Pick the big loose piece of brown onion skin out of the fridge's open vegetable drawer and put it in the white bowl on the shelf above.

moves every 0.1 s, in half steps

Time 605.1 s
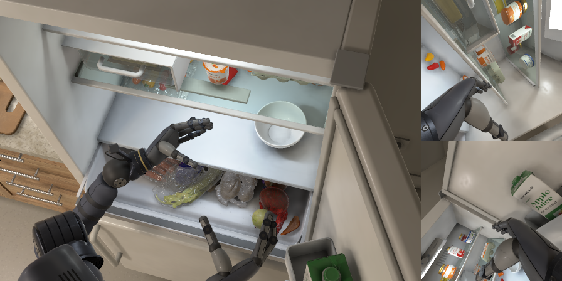C562 R493745336495491599599510506096t515488623i521606624m504606625r487607622l472604602e524756232 L469805408595484474474501404096t515512623i521394624m504394625r487393622l472396602e367865360

hold
Lm500502500
Li498500500m500519499r500511501l500502501
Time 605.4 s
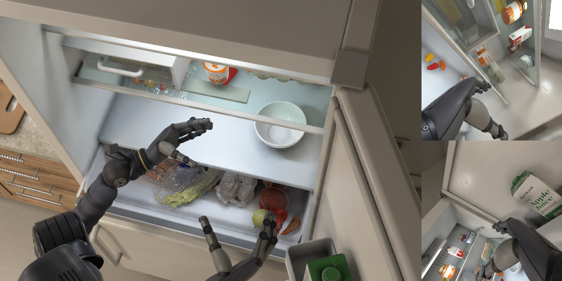C562 R493745336495491599599510506096t515488623i521606624m504606625r487607622l472604602e524756232 L469805407595484474474501404096t515512623i521394624m504396625r487394622l472396602e367865360

Li496500500m500544485r500542494l502524507
Li495500500m502554462r502563467l506554496
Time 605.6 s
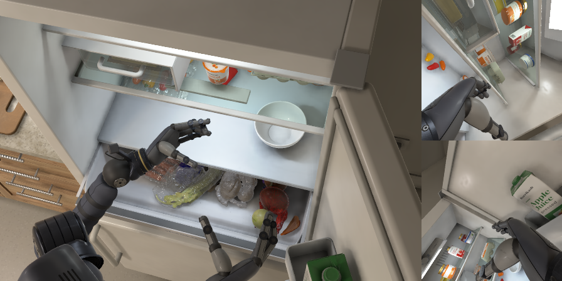C562 R493745336495491599599510506096t515488623i521606624m504606625r487607622l472604602e524756232 L469805407595484474474501404085t515512623i518395624m504429617r487424620l473412608e367865360

Lm502540457r503550448l507560468
Li498500500m502517470l505537455
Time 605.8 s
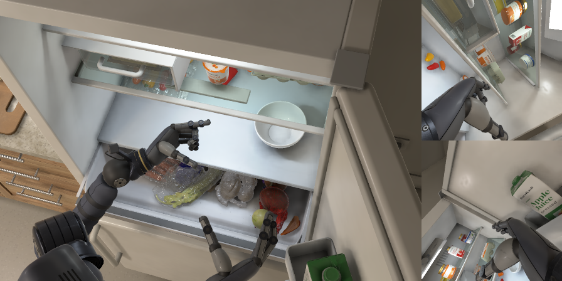C562 R493745336495491599599510506096t515488623i521606624m504606625r487607622l472604602e524756232 L469805407595484474474501404071t515512623i516396624m506455585r490460580l478459586e367865360

Ll501510465
Lm500501494l500500486
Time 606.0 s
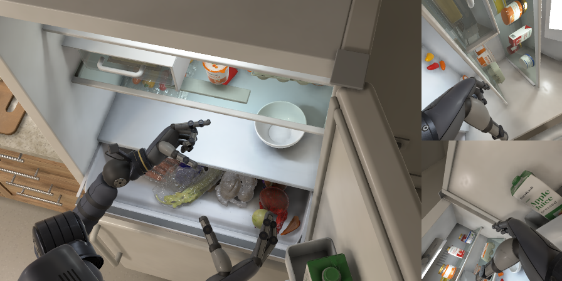C562 R493745336495491599599510506096t515488623i521606624m504606625r487607622l472604602e524756232 L469805407595484474474501404071t515512623i515395624m506457579r490461571l479462566e367865360

L500500500t500499500i500501500m500500495r500499495l500499494
L509506498509502506500t500491501i500509501
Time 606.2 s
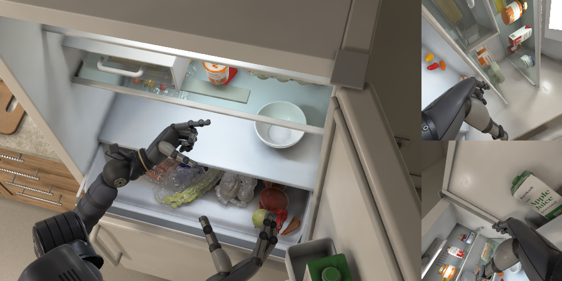C562 R493745336495491599599510506096t515488623i521606624m504606625r487607622l472604602e524756232 L469805407595485474474502404069t515511623i515396624m506457575r490460568l478461561e367865360

L522514494521504517500t500486501i500512501
L535522491527506526500t500485501i500515501
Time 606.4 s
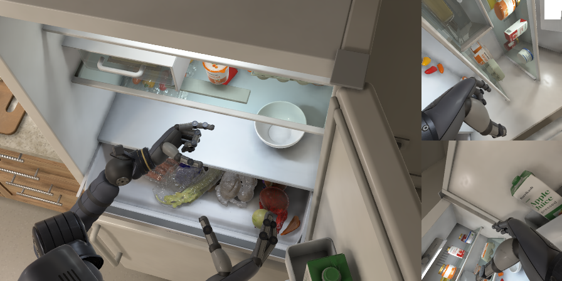C562 R493745336495491599599510506096t515488623i521606624m504606625r487607622l472604602e524756232 L472807406595495471471509405055t515501624i515406625m506457574r490460566l479461560e366864363

L541528488533506529500t500487500i500514500
L548532486537508530500t500487500i500513500
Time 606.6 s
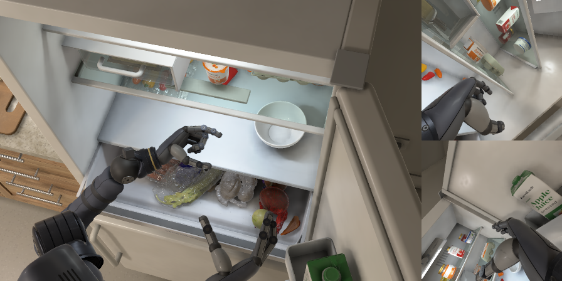C562 R493745336495491599599511506096t515488623i521606624m504606625r487607622l472604602e524756232 L477811405594510469467518407042t515493624i515415625m506457574r490460566l479461560e366862369

L552536484537510530500t500487500i500512500
L557540483535512530500t500488500i500512500
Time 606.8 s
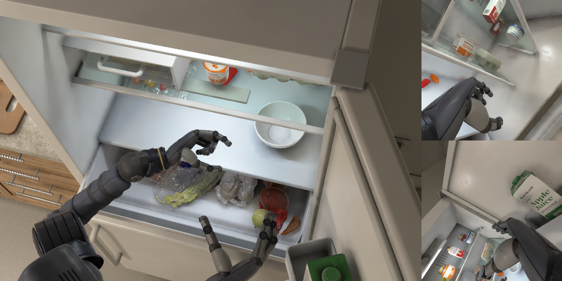C562 R493745336495491599599511506096t515488623i521606624m504606625r487607622l472604602e524756232 L483816403591525467461526412030t515485624i515423625m506457574r490460566l479461560e367860376

L561544480535512528500t500490500i500512500
L568546478535514528500t500491500i500505500
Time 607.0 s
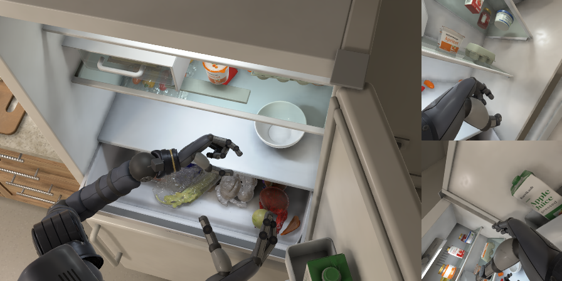C562 R493745336495491599599510506096t515488623i521606624m504606625r487607622l472604602e524756232 L490822401586539467454533418020t515479624i516430625m506457574r490460566l479461560e371858382

L574548477535516528500t500493500i500504500
L574550477536518524500t500497500i499503500
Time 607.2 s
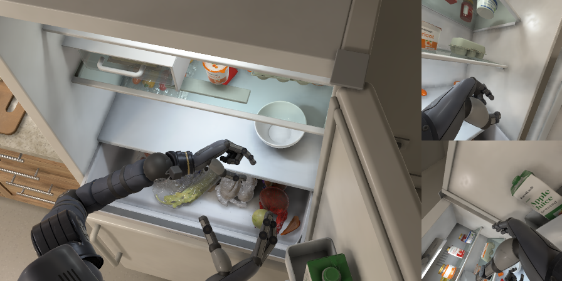C562 R493745336495491599599511506096t515488623i521606624m504606625r487607622l472604602e524756232 L498828398579552468445539426015t515474625i516431625m506457574r490460566l479461560e376856389

L574552477536522522500i500502500
L572552478537524520500t500489497i501512497m500500499r500500498l500500499
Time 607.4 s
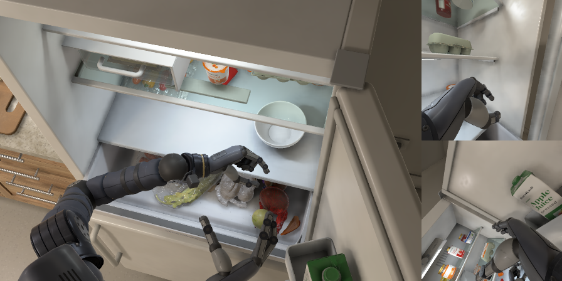C562 R493745336495491599599511506096t515488623i521606624m504606625r487607622l472604602e524756232 L506834396572563469435543437014t515474624i515433625m506457574r490460566l479461560e382853394

L568552479536526516500t500498500i500502500m500500501r500500499l501500500
L559550482534528513500t501490498i501510498m500500499r500500499l500500499
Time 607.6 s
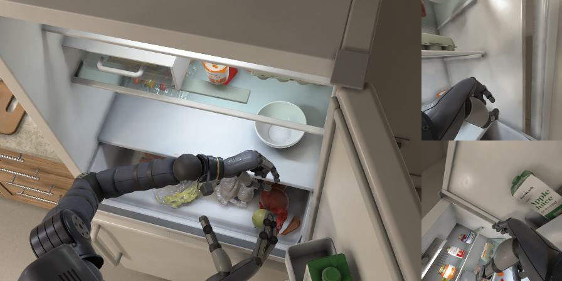C562 R493745336495491599599511506096t515488623i521606624m504606625r487607622l472604602e524756232 L513840394565571471427547451007t515469624i516437625m506457574r490460565l479461559e388850399

L551546482534530511500t500505501i499495501m500500501r500500501l500500501
L543544482535532507500
